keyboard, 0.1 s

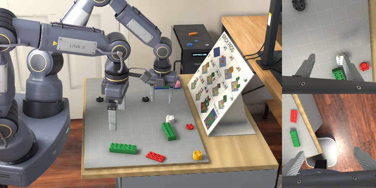R -64 743 1193, 0 100 0, -17 0 -99, 110. L 89 935 1631, 0 100 1, 97 0 -23, 61. Base. Camera 1031, 0 49 87, 100 -1 0

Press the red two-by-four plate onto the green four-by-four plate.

L> a2 f2 s26 e1
